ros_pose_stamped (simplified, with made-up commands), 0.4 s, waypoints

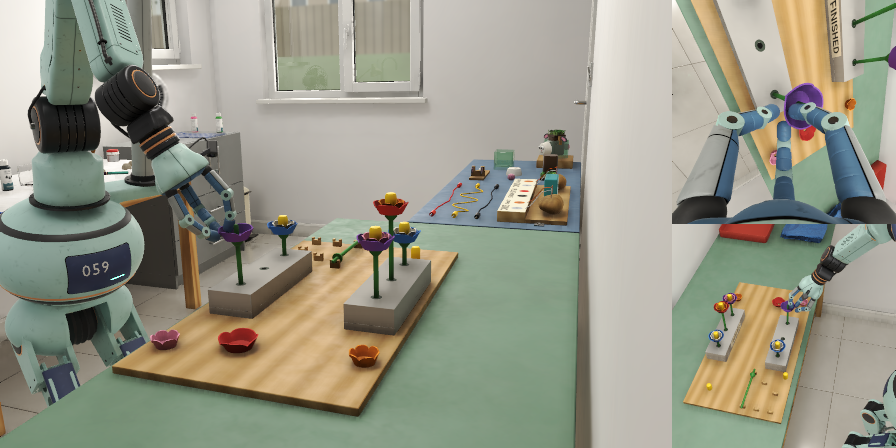R 486 -1 150, 39 33 -86, 89 -39 25, 13, tips 0 -15 147, 13 8 147, -13 7 147. Base. Camera 1316 -598 406, -67 70 -25, 73 68 -3
pose: {position: {x: 0.4862, y: -0.0006, z: 0.1504}, orientation: {x: -0.791, y: -0.552, z: -0.261, w: 0.025}}
gripper: {position: 0.0133}
thumb: {thumb_x: 0.0000, thumb_y: -0.0146, thumb_z: 0.1469}
index: {index_x: 0.0127, index_y: 0.0076, index_z: 0.1472}
middle: {middle_x: -0.0127, middle_y: 0.0072, middle_z: 0.1470}
base: {forward: 0.0000, left: 0.0000, turn_left: 0.000}

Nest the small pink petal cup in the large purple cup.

pose: {position: {x: 0.4841, y: -0.0089, z: 0.1755}, orientation: {x: -0.791, y: -0.552, z: -0.261, w: 0.025}}
gripper: {position: 0.0175}
thumb: {thumb_x: 0.0000, thumb_y: -0.0166, thumb_z: 0.1469}
index: {index_x: 0.0147, index_y: 0.0086, index_z: 0.1472}
middle: {middle_x: -0.0147, middle_y: 0.0082, middle_z: 0.1470}
